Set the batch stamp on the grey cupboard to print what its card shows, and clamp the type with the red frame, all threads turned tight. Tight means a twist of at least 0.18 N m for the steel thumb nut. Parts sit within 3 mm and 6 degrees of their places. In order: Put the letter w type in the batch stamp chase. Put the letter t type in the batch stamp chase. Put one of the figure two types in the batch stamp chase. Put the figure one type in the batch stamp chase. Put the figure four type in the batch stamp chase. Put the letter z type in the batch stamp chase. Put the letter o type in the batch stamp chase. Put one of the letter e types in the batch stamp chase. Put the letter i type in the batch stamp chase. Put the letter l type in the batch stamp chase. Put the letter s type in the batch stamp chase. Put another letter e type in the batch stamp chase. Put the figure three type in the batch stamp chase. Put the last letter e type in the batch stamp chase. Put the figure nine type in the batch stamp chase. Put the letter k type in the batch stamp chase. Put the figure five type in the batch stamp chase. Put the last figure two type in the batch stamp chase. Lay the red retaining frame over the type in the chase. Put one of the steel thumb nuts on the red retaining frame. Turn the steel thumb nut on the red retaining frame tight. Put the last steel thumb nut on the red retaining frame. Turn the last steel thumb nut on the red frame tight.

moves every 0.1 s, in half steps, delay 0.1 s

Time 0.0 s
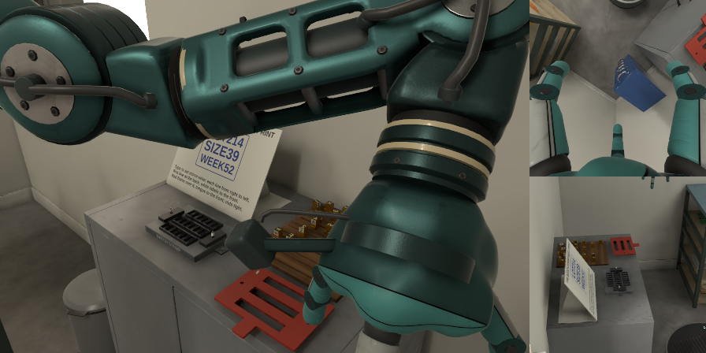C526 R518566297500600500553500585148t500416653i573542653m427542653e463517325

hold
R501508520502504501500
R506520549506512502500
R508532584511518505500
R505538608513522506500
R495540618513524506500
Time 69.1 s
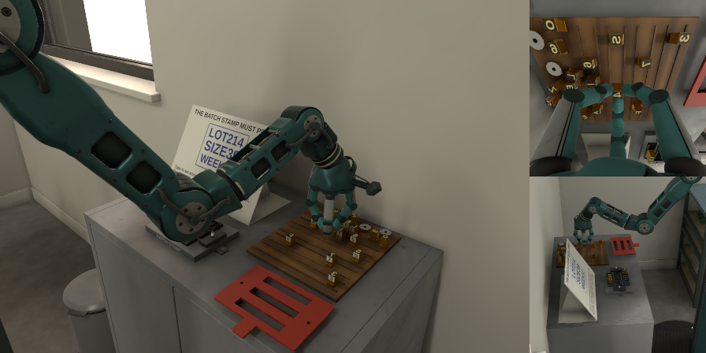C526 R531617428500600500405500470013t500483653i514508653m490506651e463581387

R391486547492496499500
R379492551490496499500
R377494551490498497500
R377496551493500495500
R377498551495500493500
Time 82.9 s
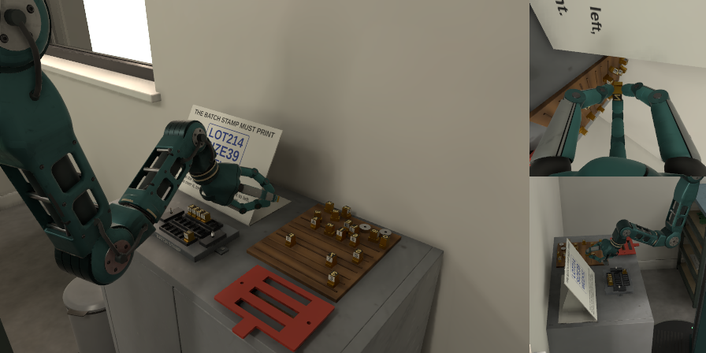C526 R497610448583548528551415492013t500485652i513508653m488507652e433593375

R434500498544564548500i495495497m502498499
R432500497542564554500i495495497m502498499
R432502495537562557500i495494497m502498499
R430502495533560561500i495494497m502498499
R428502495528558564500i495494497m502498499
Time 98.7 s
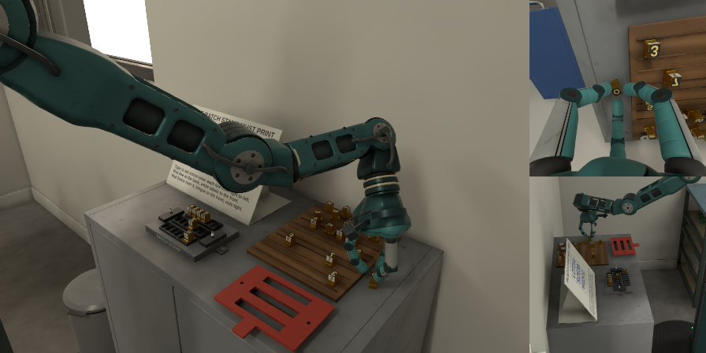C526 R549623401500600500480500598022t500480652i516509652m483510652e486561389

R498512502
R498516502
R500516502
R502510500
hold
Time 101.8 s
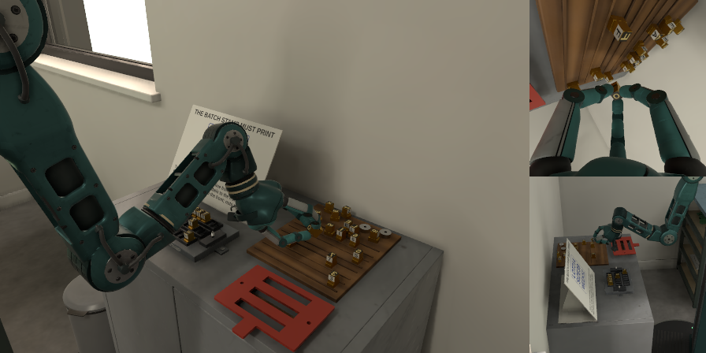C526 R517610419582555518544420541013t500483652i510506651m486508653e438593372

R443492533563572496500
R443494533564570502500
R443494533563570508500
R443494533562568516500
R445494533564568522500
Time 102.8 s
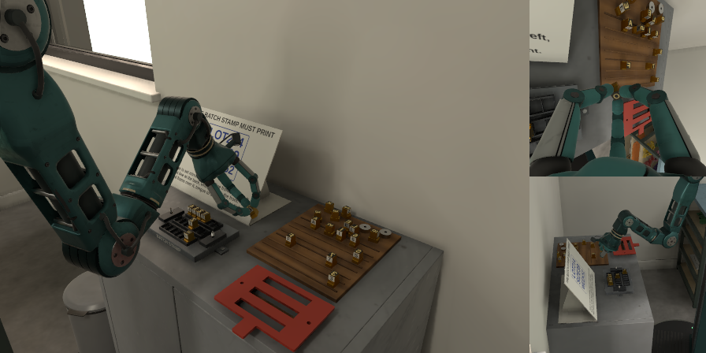C526 R487608436557581486525467409013t500483652i510506651m486508652e434592378

R439502533551554559500
R439508533547550560500
R444516531539542559500
R450524528532534550500
R465532518520520533500t500504498i499499499m504497498
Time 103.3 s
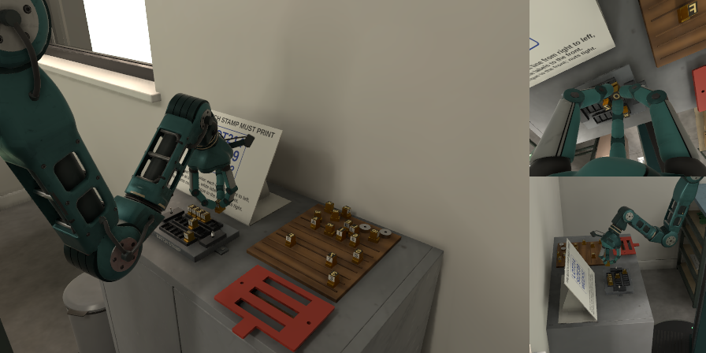C526 R470611445507599509486510401013t500483652i510506651m486508652e436592376

R483530508510510517500i500499500m503497499
R494518503i500499499m503497498
Ri500499499m504497498
R500500500500500500500i499499500m504496498
hold
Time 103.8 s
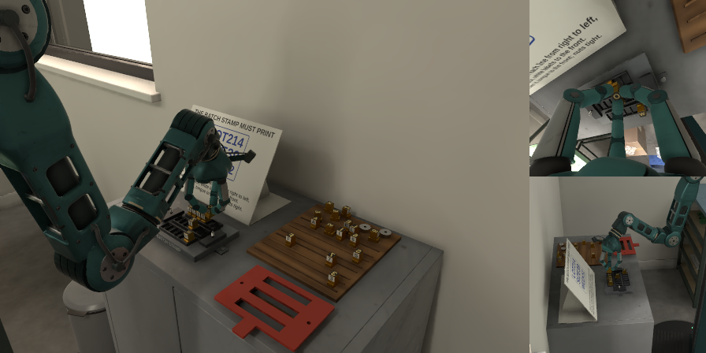C526 R466616447496599516478515404014t500484652i511506651m485508653e434593372

hold
hold
hold
R500514502498498502500
R498526504496498503500
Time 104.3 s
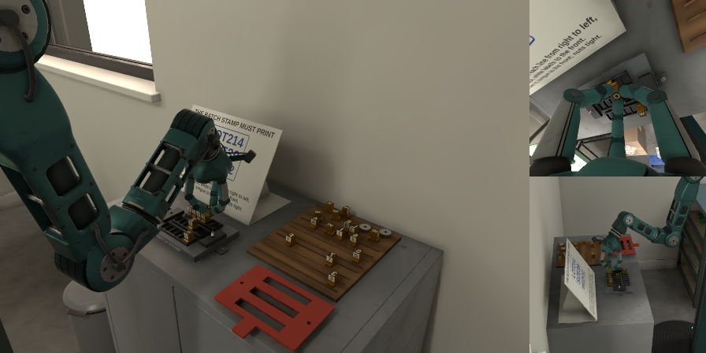C526 R466616447496599516478515404014t500484652i510506652m485508653e434593372

R498524502
R500512500
R501508496
R499508496498500500500
R498508500492500497500
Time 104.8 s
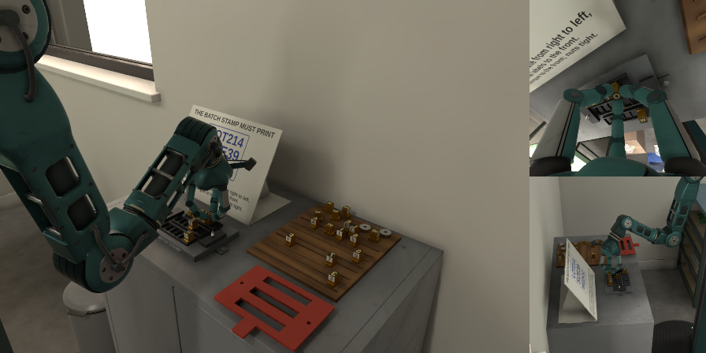C526 R466621447494599514478512403014t500484652i510506652m485508653e434593372

R497506508484500496500
R497504510478500495500
R497504508479500493500
R498502504486500496500
hold
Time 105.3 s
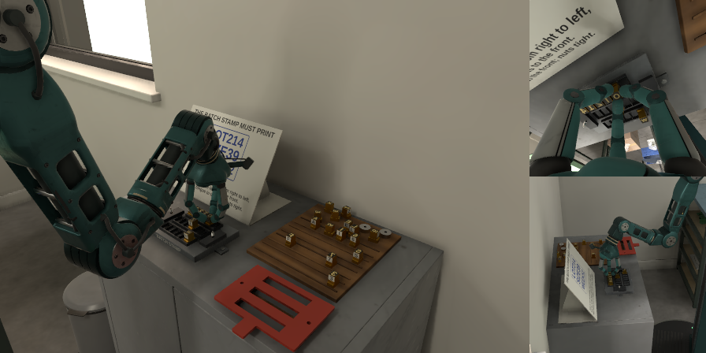C526 R466622449499600499479499402014t500484652i510506652m485508653e435592378

hold
Rt500502499i499499499m503497498
Rt500501500i499500500m501499500
Rt500499500i501500500m499500500
R500500500t500499500i502501500m499501500
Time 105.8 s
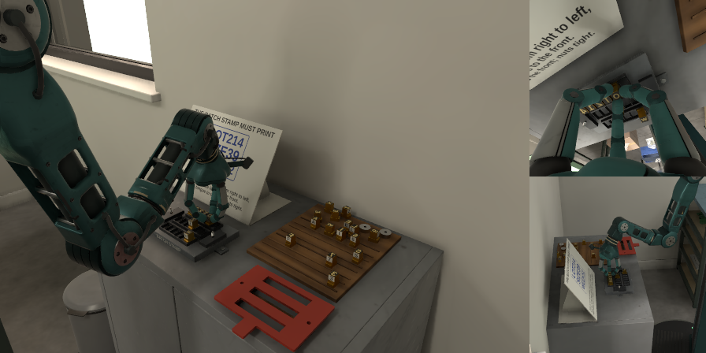C526 R466622448498600499479498402014t500483652i510506651m485508653e435592379

Rt500498500i502501500m498501500
Ri503501500m498501500
Rt500498500m498501500
hold
R500498500m498501500
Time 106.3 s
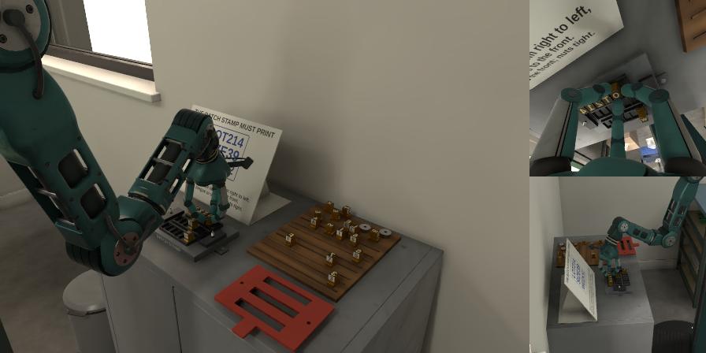C526 R466622448498600499479498402019t500480653i513508652m484509653e435592379

R500486500t500501499
R504472499m498501500
R525470495t500501500i503501500m499500500
R554476489498498500500m501500500
R589486483i503502501
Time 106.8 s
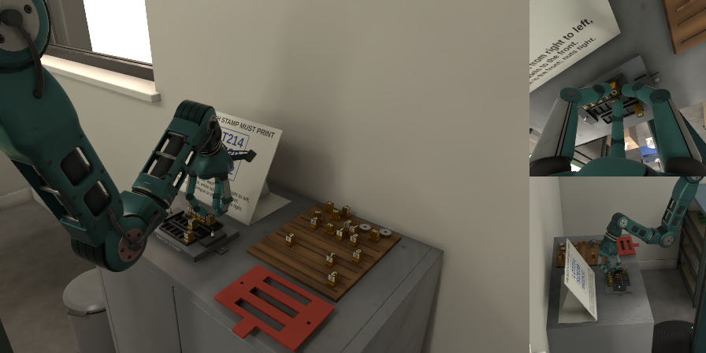C526 R469617448498600499479498402021t500481652i514508652m482511653e437591381

R617490483498498498500
R632494489500498498500
R635496499
R633500515
R627502530502500498500
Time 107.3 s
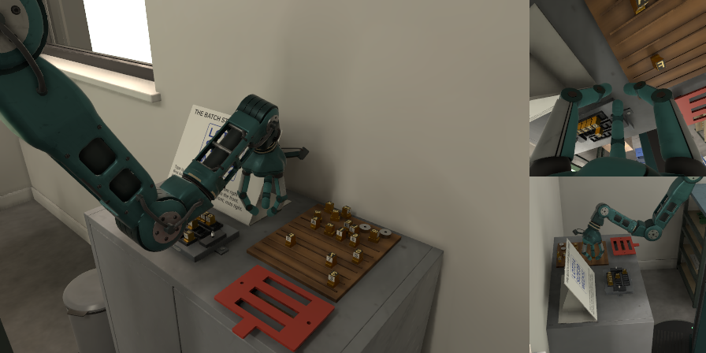C526 R500615445499600498481498402022t500481652i517510652m483510653e452585386

R618504541
R605506544502502496500
R580510538504502497500
R555514529
R526520515502502498500
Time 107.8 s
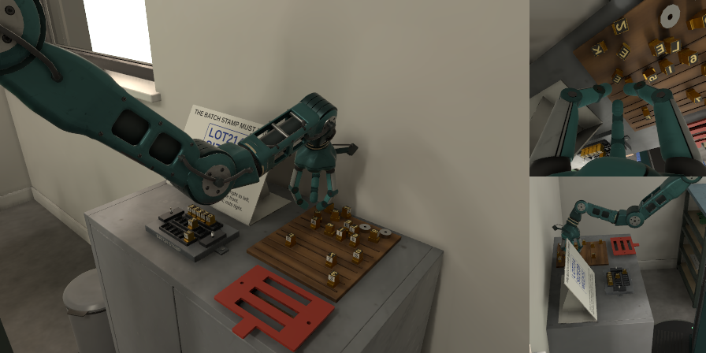C526 R527617455499600500480499402022t500481652i517510652m483510653e472570396

R507520507
R498514502
hold
hold
R500502500
hold
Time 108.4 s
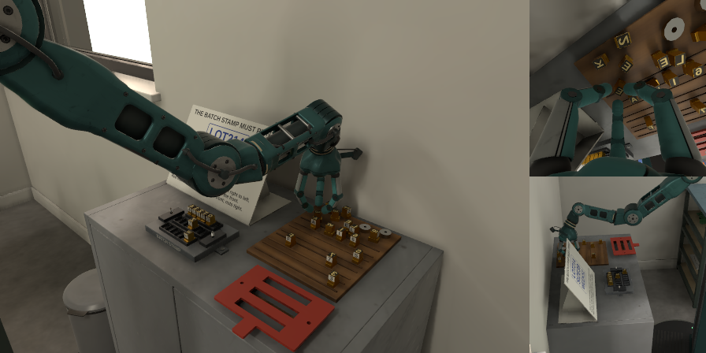C526 R529620456500600500479500402022t500481652i517510652m483510653e474567398

hold
hold
R500506500
R500514500
R500518500
R500516500
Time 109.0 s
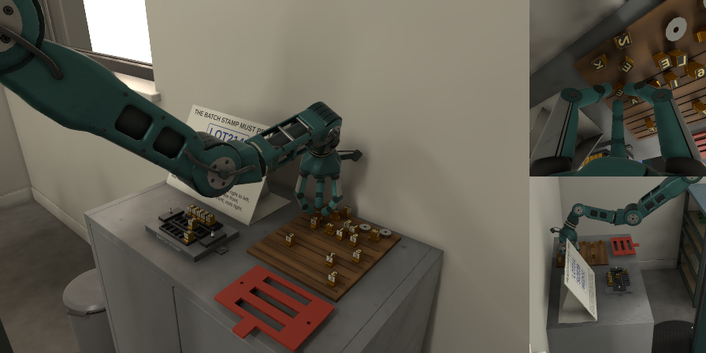C526 R529622456500600500479500402022t500481652i517510652m483510653e474568398

R500510500
hold
hold
hold
Rt500505500i496498500m505497500
hold
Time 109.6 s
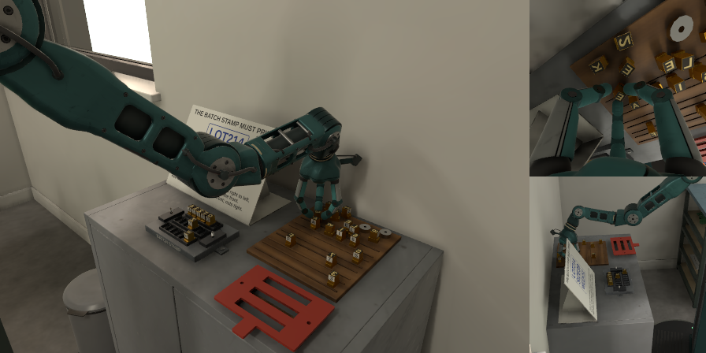C526 R529624456500600500479500402022t500481652i517510652m483510653e474568398

Rt500505500i495497500m505497500
Rt500505500i500500499m501500499
Rt500501499i496498498m505497498
R500502500t500502498i493496496m507496496
hold
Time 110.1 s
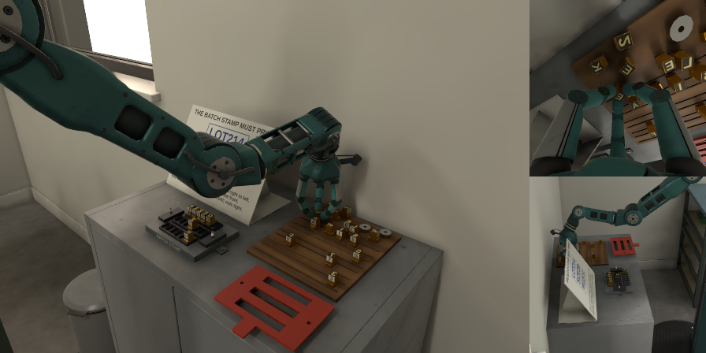C526 R529624456500600500479500402014t500488652i515509653m486508653e474568398

hold
hold
hold
R500470500
R496442498500498500500
R481444492500494500500
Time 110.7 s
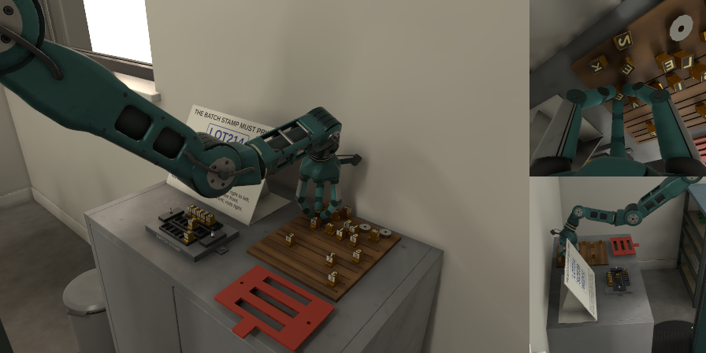C526 R529623456500600500479500402013t500488651i515508653m486508653e474568397

R454466482498486500500
R423482472496474499500
R398488463494462497500
R384492461494454497500
R379494466494450497500
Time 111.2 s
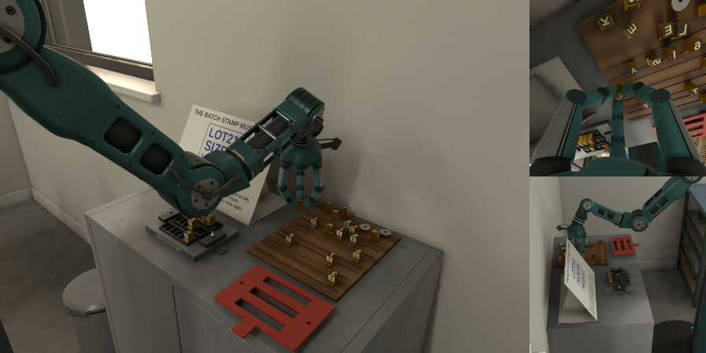C526 R515614451502600498496499400013t500488651i515508653m486508653e465576393

R378496474495446495500
R375498482493444495500m507496497
R374498492493444495500
R373500502493446495500
R376502508495448495500
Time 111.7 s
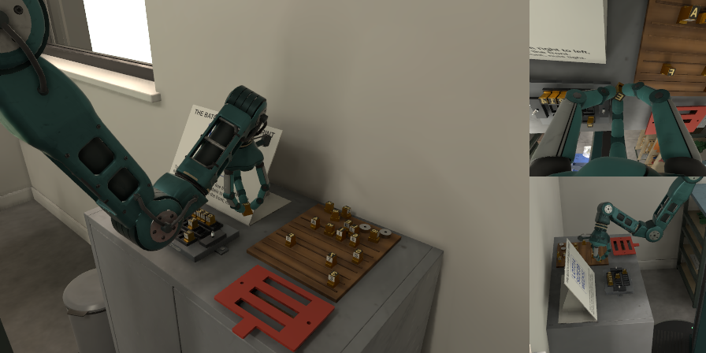C526 R483612444509600496542493410013t500488651i515508653m486508653e449586387

R379504515497452496500
R395508515497460496500
R413510515499470496500
R444514511498482498500
R469518506500490500500
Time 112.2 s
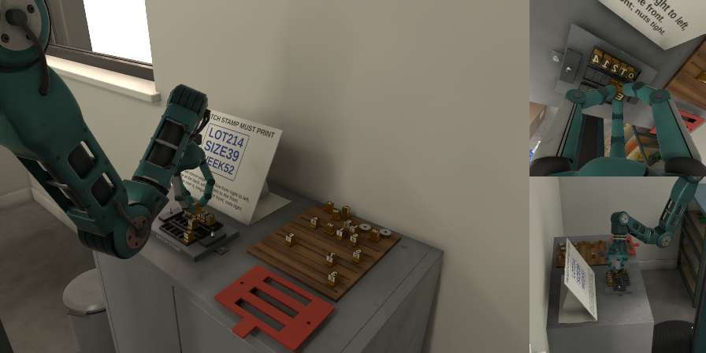C526 R455614447516599497572486432013t500488651i515508653m486508653e437589386

R490514503
R498506500
hold
hold
hold
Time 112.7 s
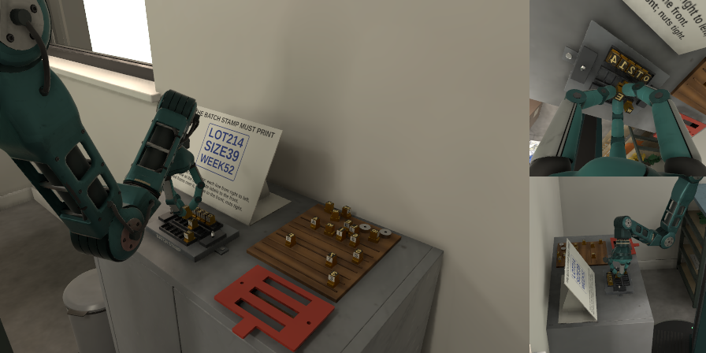C526 R451616448516599498575486436013t500488651i515508653m486508653e435590385

hold
hold
R502512500496500498500
R502524500495502495500
R500524500497502496500
R498514500
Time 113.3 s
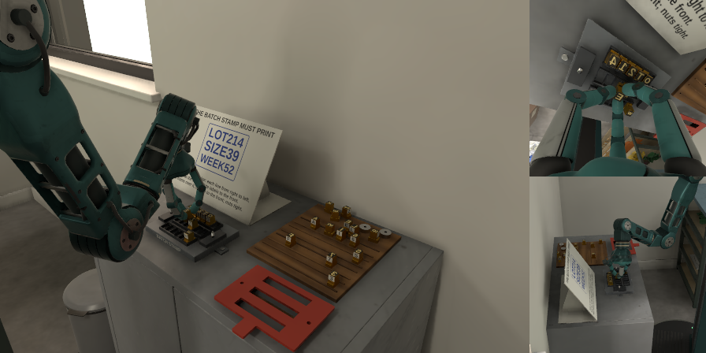C526 R451619448518598495574483435013t500488651i515508653m486508653e434590385

R498508500
R496508499
R500508500501500508500
R506506499504500519500
R510504497505500523500
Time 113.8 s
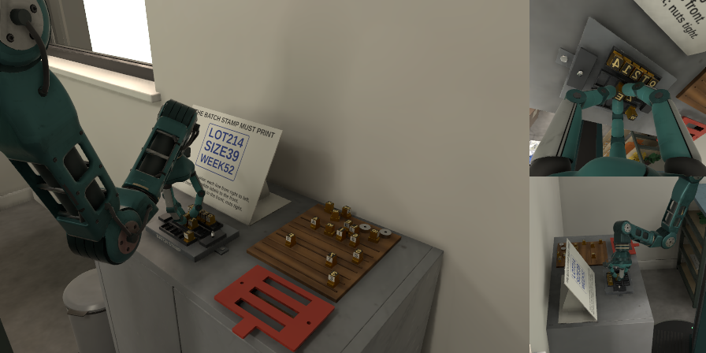C526 R451622448517598496575484435013t500488651i515508653m486508653e434590383

R508504497503500521500
R504502499502500512500
hold
hold
Ri495497498m505497497
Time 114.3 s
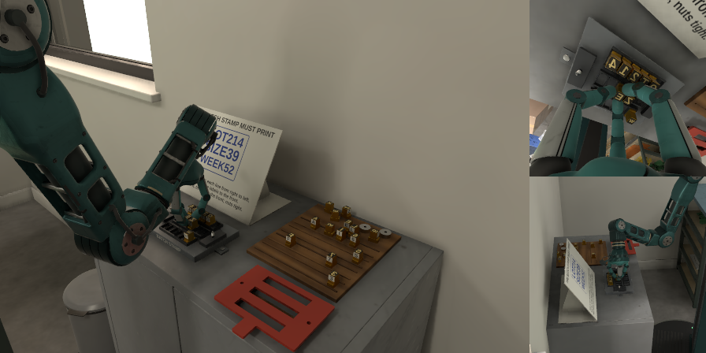C526 R452623448503600499576497435013t500488651i515508653m486508653e437590383

Ri498499499m502499499
Rt500499500i501500500m499500500
Rt500498500i501501500m499501500
Rt500497500i502501500m498501500
Rt500497500i502501500m498501500
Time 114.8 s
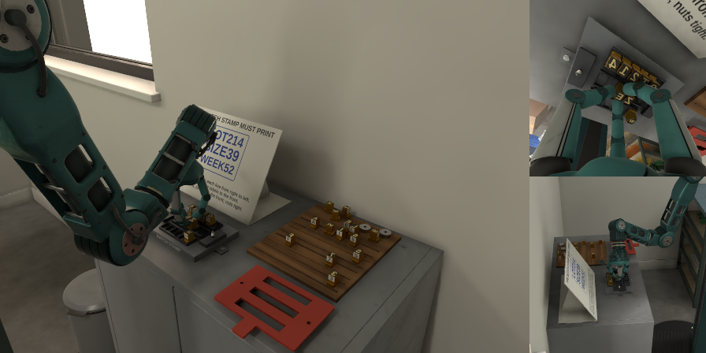C526 R452623448503600498576497435016t500487651i516509653m485509653e437590383

hold
hold
R500498500
R500478500
R504460499t500499501m499500500
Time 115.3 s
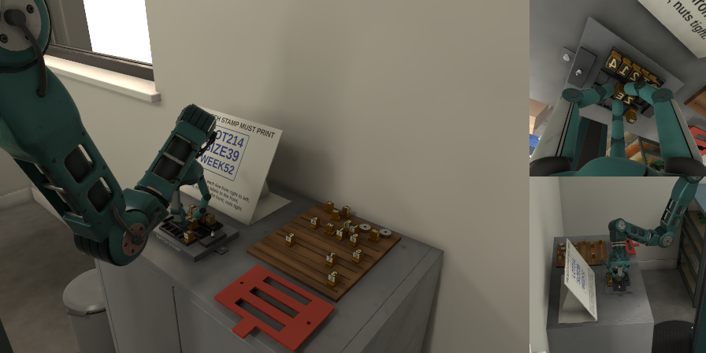C526 R452622448503600498576497435020t500484651i518510653m483510653e437590383

R523460497500506500500t500498501
R549474494498516498500t500497501m500500499
R582486490497530496500i499500500
R610490488497540492500t500498501
R623494485499546490500
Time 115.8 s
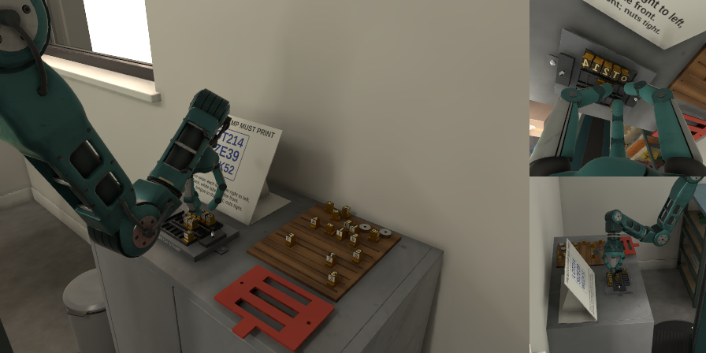C526 R464615446505600497565494424022t500481652i517510653m483510652e441588386

R625496486500548488500
R625498484498550486500
R625498486496550483500
R625500486496550481500
R625502488496548481500
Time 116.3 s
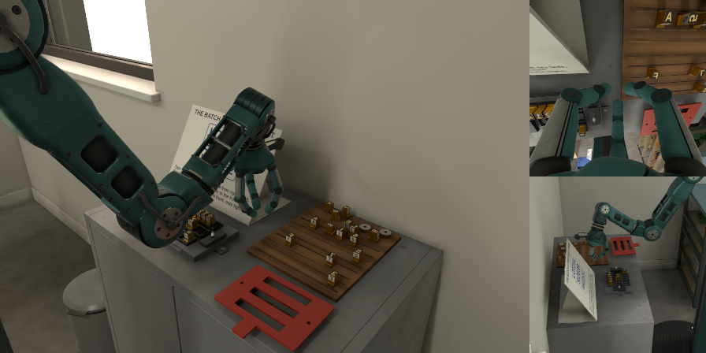C526 R497614442513599491526487404022t500481653i517510653m483510652e452585388

R625502486497546479500
R623504487497542479500
R614506488496536481500
R604506489498530486500
R582510492498520488500
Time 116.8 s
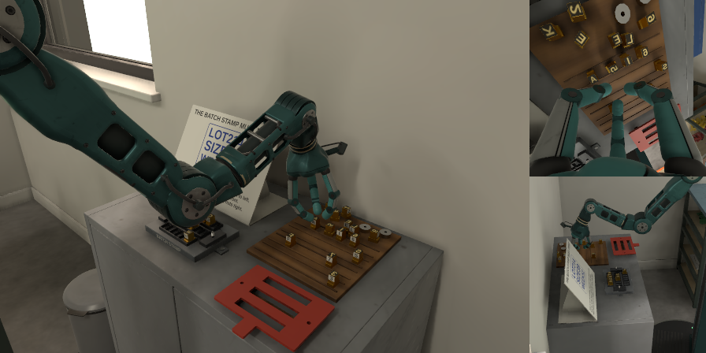C526 R526615439522596481489483402022t500481653i517510653m483510652e464578392

R555514495499514490500
R527522497
R508524499
R500518502
hold
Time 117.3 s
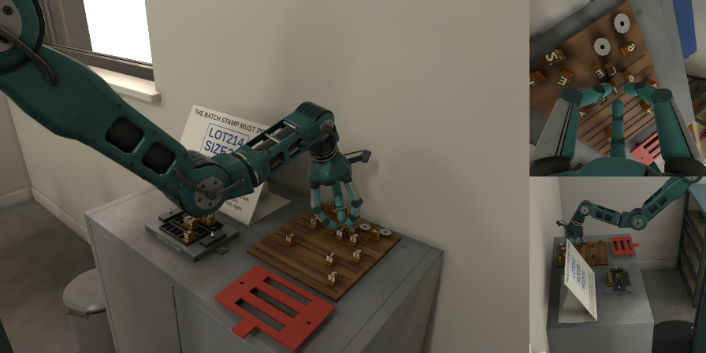C526 R539620437525594477477483404022t500481653i517510653m483510652e469574393

hold
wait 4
R498508498
R498520498
R500528500
R500526500
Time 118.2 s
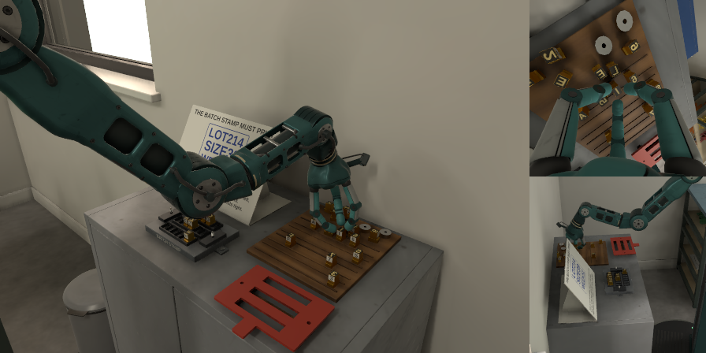C526 R539622437526594478477483404022t500481653i517510653m483510652e468574393

R500516500
hold
hold
hold
Rt500505500i495497500m504498501
hold
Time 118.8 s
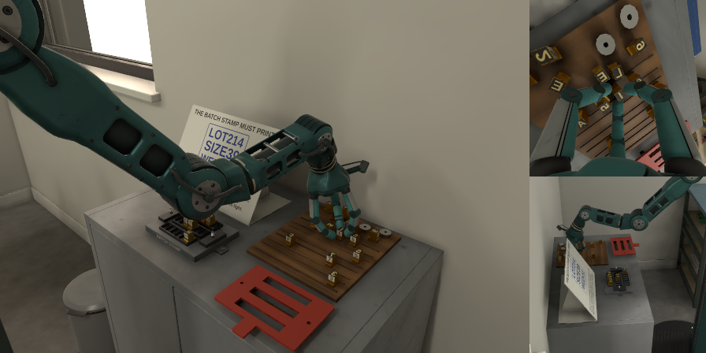C526 R539625437526594478477483404022t500481653i517510653m483510652e468575392

Rt500505500i495497500m504498500
Rt500501500i497498499
Rt500505497i493496496m506496496
R500502500i492496495m507496496
Ri493496496
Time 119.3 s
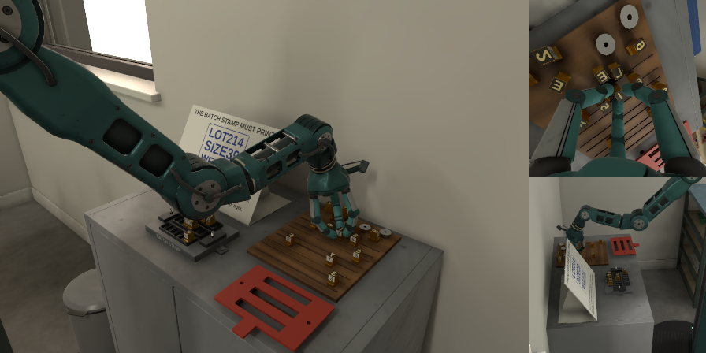C526 R539625437526594478477483404015t500484653i514508653m486508653e468575392

Ri494497497
hold
Rm505497497
hold
R500484500
R500456500
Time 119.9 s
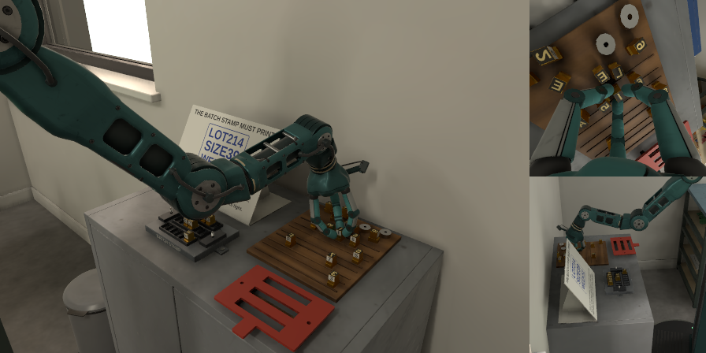C526 R539625437526594478477483404015t500484652i513508652m486508652e468575392

R488444497500498500500
R469456490500496502500
R440478482502492502500
R411490473503486504500
R389502466503480506500
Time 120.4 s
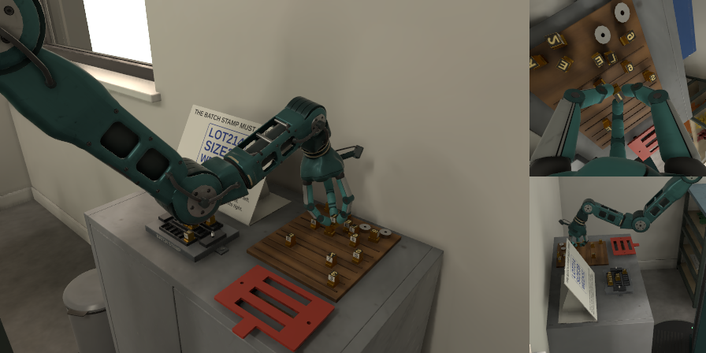C526 R534616436525594478479484404015t500484652i513508652m486508652e465578391

R384508463503476506500
R382514463501474506500t500505498i495496498m505496498
R383516465501474506500
R387520466503476504500m505496498
R393524468503478504500i495496497m505496498
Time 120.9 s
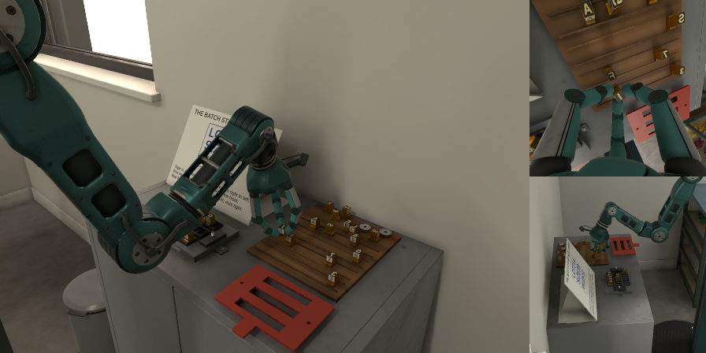C526 R503618426525596487502487401015t500484652i513508653m486508652e445590377

R411528473501482504500i495496497m505496498
R432530479499488504500i495496497m505496498
R459530487500494502500i495496498m505495498
R482528496i496496498m505495497
R498522500i496496498m505495497
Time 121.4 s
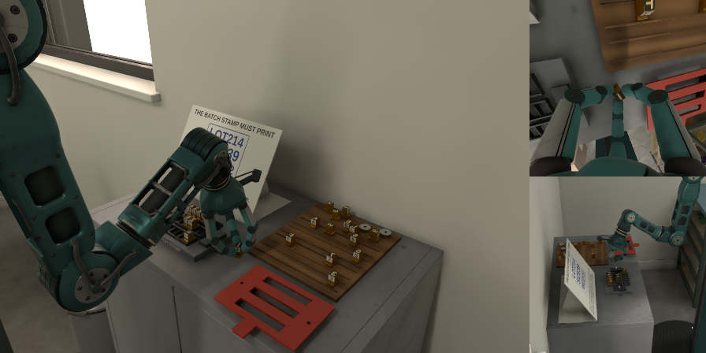C526 R482624420524597492515488402015t500484652i513508653m486508653e430594364

R502512500i495496497m505495497
R502506500i495496497m504495497
Ri495496497m504495497
Ri496496498m504495497
Ri496496498m504495498
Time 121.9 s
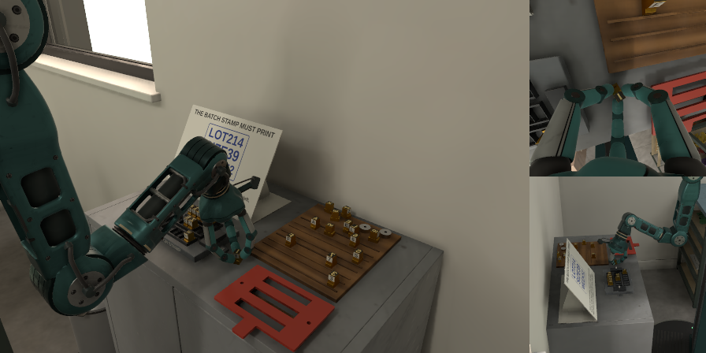C526 R482628420524597493516489402015t500484652i513508653m486508653e429595363

Ri496496498m504495498
Rt500503499i498498499m502498499
Rt500499500i499500500m500500499
Ri501500500m499500500
Rt500498500i501501500m499501500
